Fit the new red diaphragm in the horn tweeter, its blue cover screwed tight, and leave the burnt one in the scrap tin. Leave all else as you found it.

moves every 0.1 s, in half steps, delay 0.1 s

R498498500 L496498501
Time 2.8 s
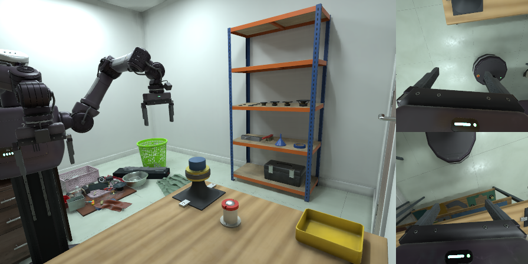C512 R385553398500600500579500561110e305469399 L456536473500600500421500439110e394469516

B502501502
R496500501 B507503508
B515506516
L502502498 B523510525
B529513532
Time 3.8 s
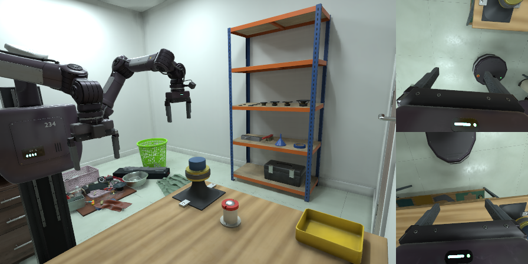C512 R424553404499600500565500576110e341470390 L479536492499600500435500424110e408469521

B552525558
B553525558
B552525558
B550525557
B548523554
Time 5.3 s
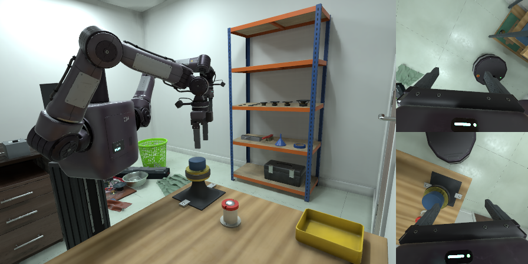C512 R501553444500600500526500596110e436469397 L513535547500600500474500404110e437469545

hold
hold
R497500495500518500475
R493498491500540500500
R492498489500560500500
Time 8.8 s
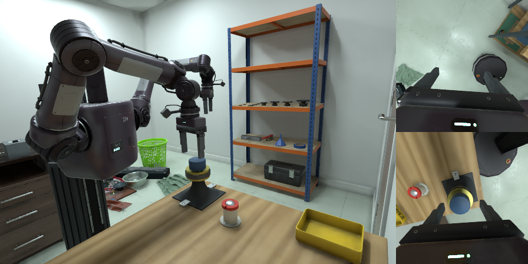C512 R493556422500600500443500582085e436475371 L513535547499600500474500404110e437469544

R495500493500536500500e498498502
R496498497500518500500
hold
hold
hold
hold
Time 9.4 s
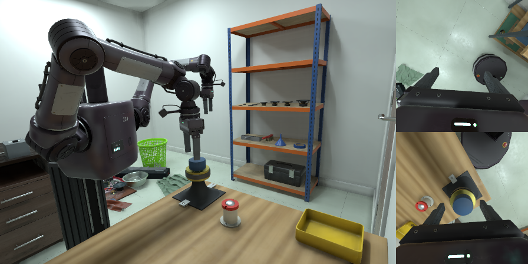C512 R493556421500600500464500593085e436474370 L513536547499600500473500404110e437469544

hold
hold
R494498497
hold
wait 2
R508506503
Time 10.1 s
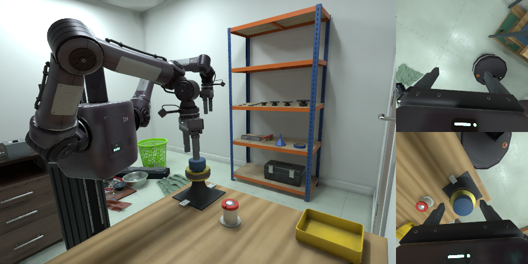C512 R492556421500600500464500593085e435474370 L513536547499600500473500404110e437469544

R519516507502500500487
R517530507
R510540504
R502536500
R498524500
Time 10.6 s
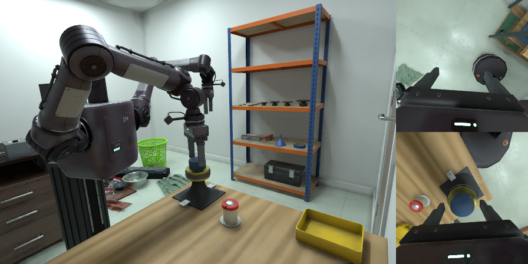C512 R496564422499600500464500593084e440477371 L513536547499600500474500404110e437469544

R496514499
R496506499
R498502498
hold
hold
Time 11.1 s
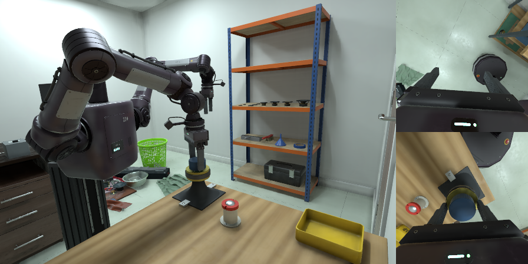C512 R496567422500600500464499593072e442479370 L513536547499600500473500404110e437469544

R496500499500500500474
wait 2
R498498500
hold
R498498498
hold
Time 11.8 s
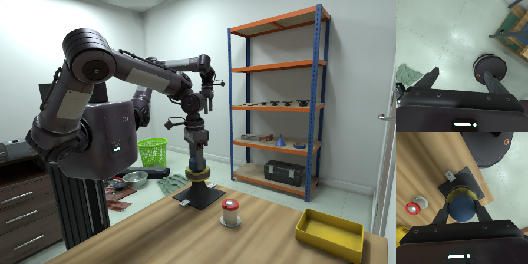C512 R496567422500600500464499593059e442479370 L513536547499600500474500404110e437469544

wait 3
R498498498500456498500e492486513
R498498498500410498500
R498498498500394498500
R498498500500394498500e484478524
R498498500500394498500
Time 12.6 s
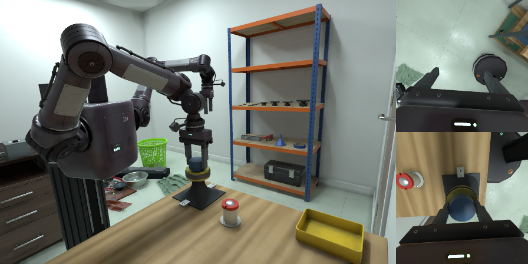C512 R496567422499600500411499545059e438474374 L513536547499600500473500404110e437469544

R498498502500394498500
R498498502500394498500
R496498501500392498500
R496498501500392498500
R494498501500392498500e497498506
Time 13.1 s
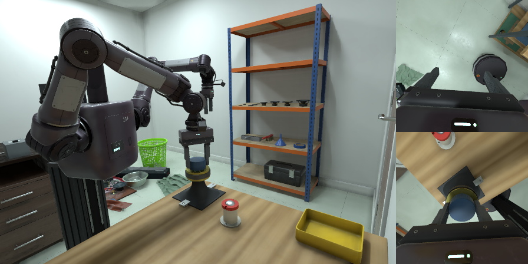C512 R497567422499600500414499448059e434470380 L513536547499600500474500404110e437469544

R494498501500394498500
R492498501502394498500e500500498
R492498501502392498500e505504493
R492498499502392498500e505506491
R492498499502394498500e501502496
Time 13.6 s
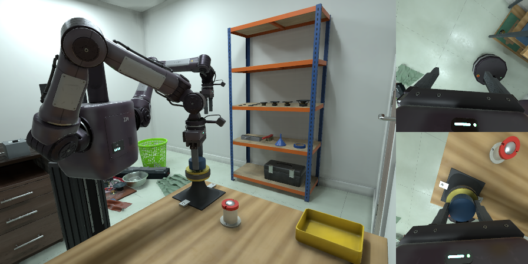C512 R497566422500600499499499400059e434470380 L513536548499600500474500404110e437469545

R490498496502394500500e502502498
R490498496502394500500e505504497
R491498495500394500500e505504497
R491498495500394500500e504502501
R493498495500396500500e504502503
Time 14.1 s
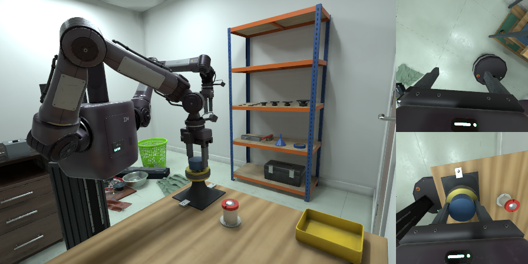C512 R497566423501600500579500438059e434470380 L513536548499600500474500404110e437469544

R493498493500394500500e503500505
R493498493500394500500e504502503
R495498491498396500500e506504501
R495498491498394500514e503502505
R497498491498394500508e501498508
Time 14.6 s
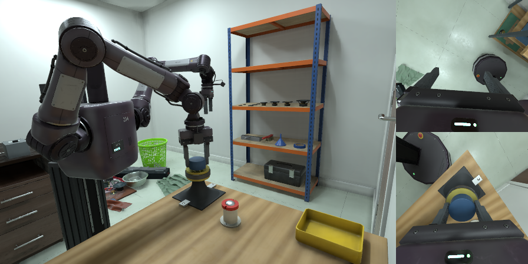C512 R496566423500600501594500534059e434470379 L513536548499600500474500404110e437469544

R497498491498402498500e496494514
R499498494498440498500
hold
R498498500500498500500
R498498500
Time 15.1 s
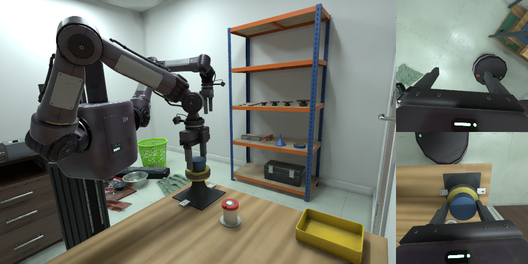C512 R496566422500600500560500580067e432469381 L513536547499600500473500404110e437469544

hold
hold
hold
R498500500500542500500
R498500500500586500500
R498498498500602500500
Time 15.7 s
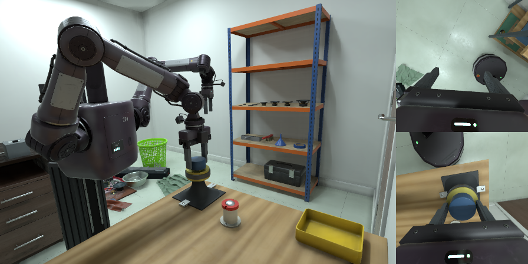C512 R496566422500600500582500557067e434470379 L513536547499600500474500404110e437469544

R496498497500602500500
R496500497500602500500
R496500499502602500500
R498498500502602500500
R498498498500600500500
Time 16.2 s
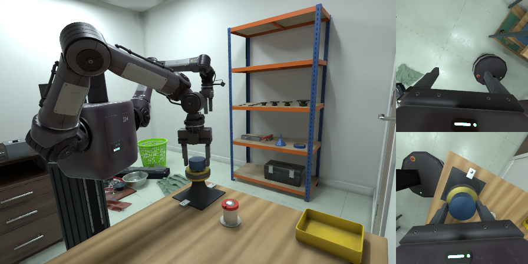C512 R496566422500600501593500463067e439476373 L513536547499600500474500404110e437469544

R498500500500600500500e517518493
R496500499500602500500
R498498498500602500500
R498498498500602500500e513516494
R498500500500602500500e506504503
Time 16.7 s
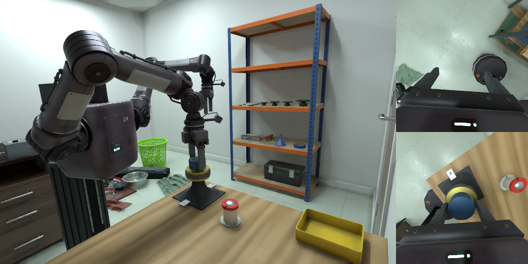C512 R496566422500600500522500403067e443481369 L513536547499600500474500404110e437469544

R496500499500602500500e503502505
R496498499500602500500e501500504
R498498500502600500500e504502503
R498498500502600500500e501500504
R496500497500602500500e504502503
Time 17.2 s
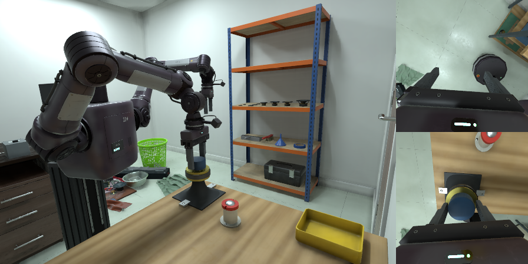C512 R496566422500600500440500420067e443481369 L513536547499600500474500404110e437469544

R496500497500602500500e503500505
R498498500500602500500e504502503
R498498500500602500500e503500505
R498500500502602500500e504502503
R496500499502602500500e501500504
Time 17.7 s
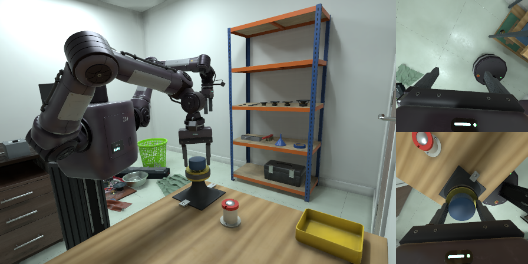C512 R496566422500600500401500514067e443481369 L513536547499600500474500404110e437469544

R496498497500602500479e504502503
R496498497500602500500e503500505
R498500500502594500500
R498500500502558500500
R498498498500514500500
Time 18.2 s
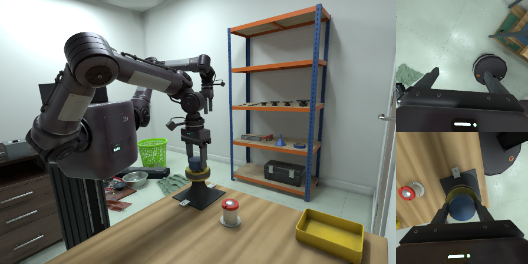C512 R496566422500600500444500583059e444482369 L513536547499600500473500404110e437469544

R498498498500460500500e494488513
R498498498500418500500
R498498500500400500500
R498498500500396500500
R498498500500396500500
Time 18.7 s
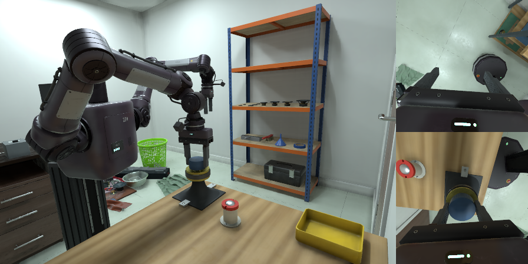C512 R496566422500600500404500528059e441478371 L513536547499600500473500404110e437469544

R498498500500398498500
R498498500500400498500
R496498499500398498500e484478522
R496498499500398498500
R496498499500398498500
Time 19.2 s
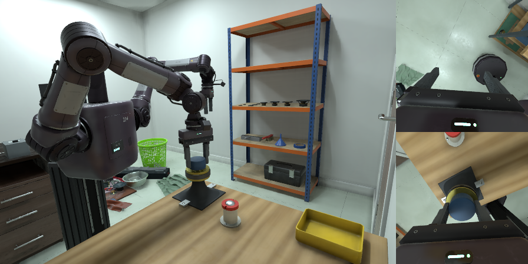C512 R497566422499600500423499436059e437473376 L513536547499600500474500404110e437469544

R496498499500398498500
R496498499500398498500
R496498499500398498500
R496498499500398498500e495496505
R494498499502398498500e505504495
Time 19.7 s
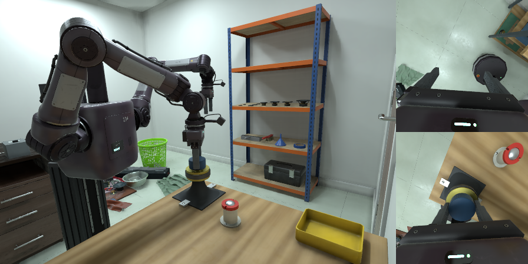C512 R497566423500600500509500400059e434470380 L513536548499600500474500404110e437469544

R494498499502398498500e503502496
R494498499502398498500e502502500
R494498497500398500500e505504497
R494498497500398500500e504502501
R496498497500398500500e502500502
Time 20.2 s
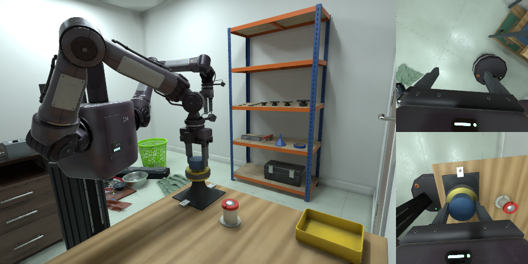C512 R497566423500600500588500452059e434470380 L513536548499600500474500404110e437469544

R496498497500398500500e506504501
R496498497500400500500e504502503
R496498497500398500500e501500504
R496498497500398500515e504502501
R496498497500398500508
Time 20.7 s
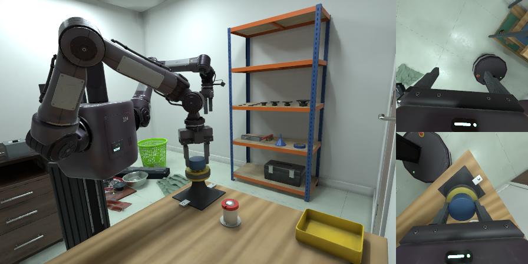C512 R496566423500600500589500545059e434470380 L513536547499600500473500404110e437469544

R498498498500406500500
R498498498500442498500
R498498498500478498500
hold
hold
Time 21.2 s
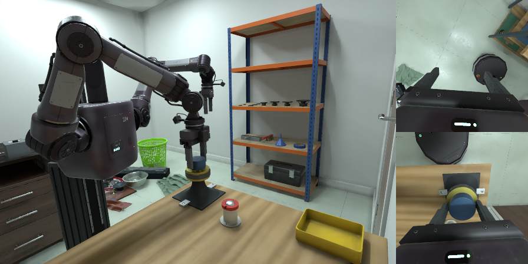C512 R496566422500600500560500580067e431468382 L513536547499600500473500404110e437469544

hold
hold
R496498499500544500500
R496498499500588500500
R498500498500602500500
R498500498502602500500
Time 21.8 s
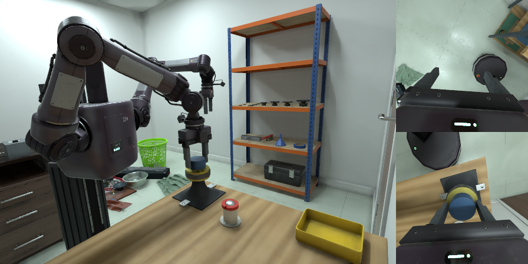C512 R496566422500600500588500548067e434470379 L513536547499600500474500404110e437469544

R498500500502600500500
R498498500500602500500
R496498499500602500500
R496498497500602500500
R498500498500602500500
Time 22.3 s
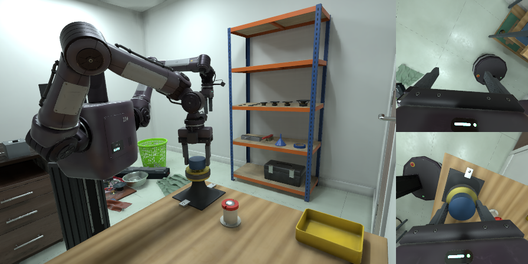C512 R496566423500600500593500464067e438475374 L513536547499600500473500404110e437469544

R498500500500600500500
R498498500500600500500
R498498500502602500500e515518492
R496500497502602500500e504504501
R496500497500602500500
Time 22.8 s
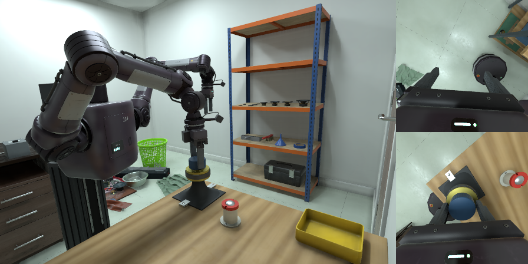C512 R497566423500600500523500403067e443481370 L513536547499600500474500404110e437469544

R496498499500602500500e503500507
R498498500500602500500
R498498500500600500500e501498506
R498500500502602500500e501500504
R496500499502602500500e501498504
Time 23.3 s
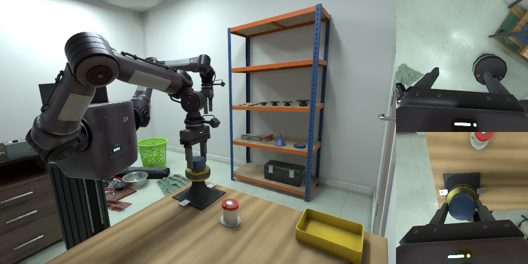C512 R497566422500600500426500433067e443481370 L513536547499600500473500404110e437469544

R496500497500602500500
R496498497500602502500e503500507
R498498500502602500500e501500506
R498498500500600500500e499498506
R496500497500600500480e504502503
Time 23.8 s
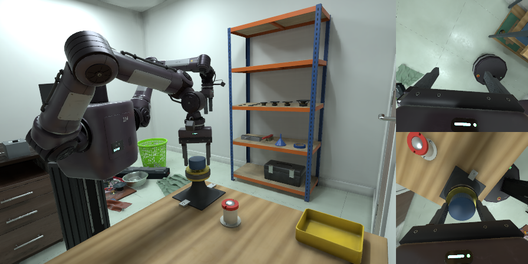C512 R496566423500600500401500515067e443481370 L513536547499600500473500404110e437469544

R498498498500602500500e502500502
R498498500502596500500e504502501
R498500500502558500500
R496500497500512500500
R496500497500460500500
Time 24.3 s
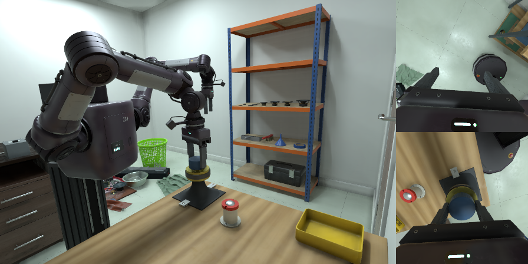C512 R496566423500600500444500583059e443481369 L513536547499600500474500404110e437469544

R496500497500418500500
R496500497498400500500
R496500497500398500500
R496500497500398500500
R496500497498398498500e487480520
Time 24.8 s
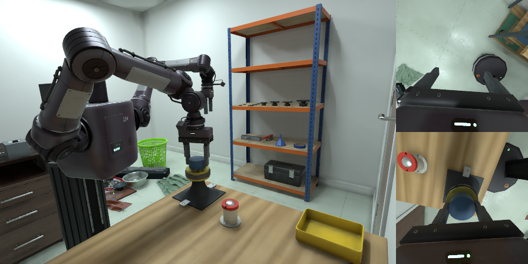C512 R496566423500600500402500518059e440477372 L513536547499600500474500404110e437469545

R496500497500398498500
R496500497500398498500
R496500497500398498500e484480524
R498500500500398498500
R498500500500398498500
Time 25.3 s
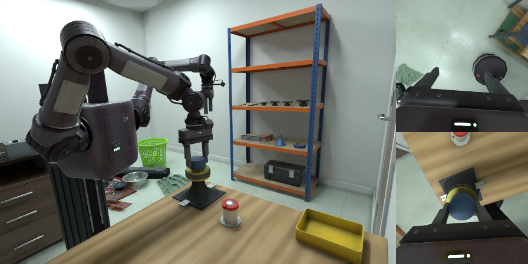C512 R496565423499600500429500429059e436472378 L513536547499600500473500404110e437469544

R498500500500398498500
R496500497500398498500e493492509
R496500497500398498500e500500500
R496500499502398498500e503502496
R498500500502398498500e502502498
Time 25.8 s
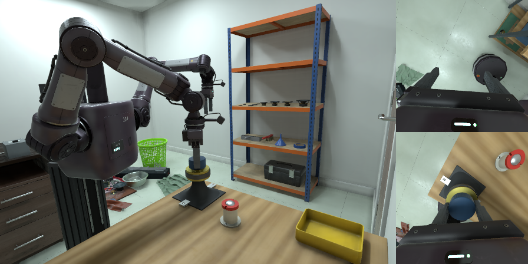C512 R496565422499600500519500402059e434470380 L513536548499600500474500404110e437469544

R498500500502398498500e502502498
R496500499502398498500e503504496
R496500499502398500500e505504497
R496500499502398500500e504502499
R496500499500398500500e504502499
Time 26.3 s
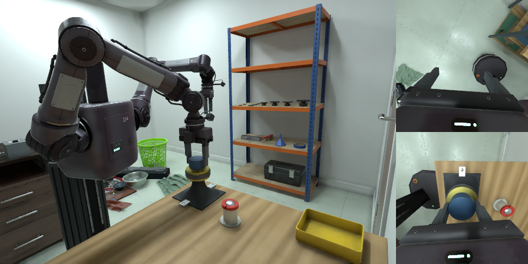C512 R496565422500600500592500460059e433469380 L513536547499600500474500404110e437469544

R496500499500398500500e507506497
R496500499500398500500e504502503
R496500499500398500514e501500504
R496500499500398500509
R496500499500406500500
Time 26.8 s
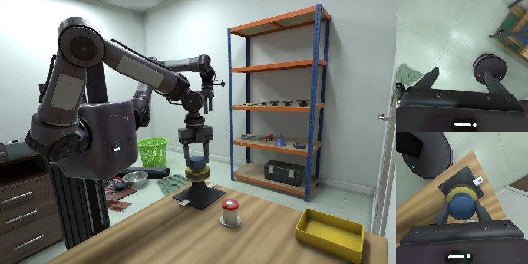C512 R496565422500600500585500553059e433469381 L513536547499600500473500404110e437469544

R496500499500440500500
hold
hold
hold
hold
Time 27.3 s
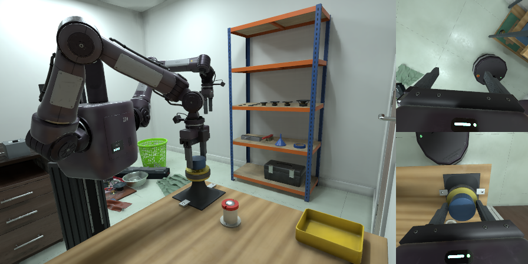C512 R496565423500600500560500580068e431468382 L513536547499600500474500404110e437469544

hold
R498498498500542500500
R498498498500586500500
R498500498500602500500
R498500500500602500500
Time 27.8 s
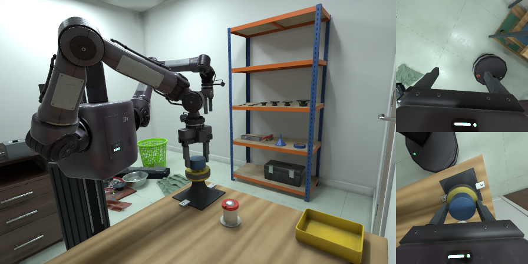C512 R496565422500600500592500540068e434470379 L513536547499600500474500404110e437469544

R498498500500602500500
R498498500500602500500
R496498497500602498500
R496500497500602500500
R496500499500600500500
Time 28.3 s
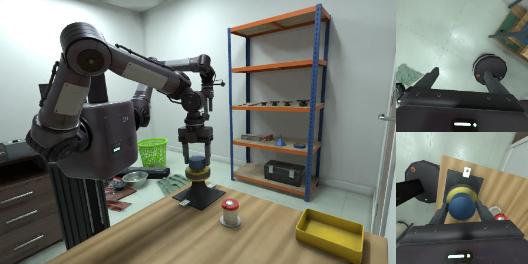C512 R496565422500600500584500446068e439476373 L513536547499600500474500404110e437469544

R498500500500600500500e516518490
R498498500500602500500
R498498498500602500500
R498500498500602500500e509510495
R496500497500602500500e504502501
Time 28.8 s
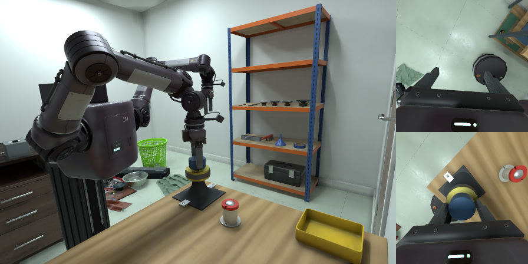C512 R497565422500600500503500400068e443481370 L513536547499600500474500404110e437469544

R496498499500600500500e501500504
R498498500500602500500e502502502
R498498500500602500500e499496506
R498500500500602500500e502500502
R496500499500600500500e502500502
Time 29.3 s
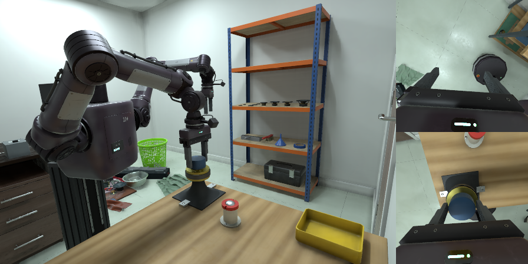C512 R496565423500600500425500433068e442480370 L513536547499600500474500404110e437469544

R496500497500602500500e504504501
R498498498500602500500e502500502
R498498498502602500500e504502501
R498498500500602500500e501498504
R496500499500602500479e504504503
